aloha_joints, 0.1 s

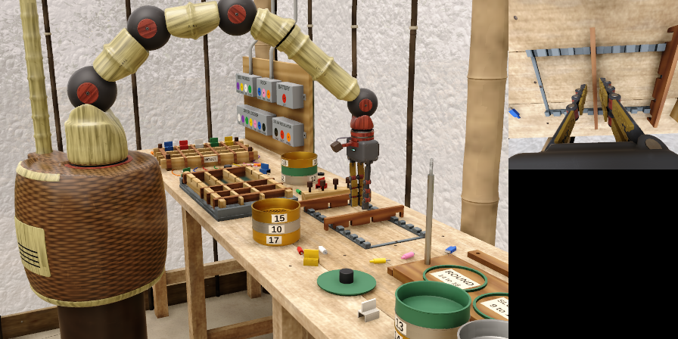R joints 42 46 26 60 0 48 -19, 577 -483 78, 0 0 -100, 38 92 0, 26. Torso joints 306. Base. Camera -814 -1468 605, 68 69 -25, 71 -71 -3
[0.725, 0.797, 0.461, 1.040, 0.004, 0.834, -0.333, 0.20, 0.306, 0.000, 0.000, 0.000]

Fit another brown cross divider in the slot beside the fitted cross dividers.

[0.721, 0.821, 0.472, 1.033, 0.004, 0.797, -0.329, 0.00, 0.306, 0.000, 0.000, 0.000]
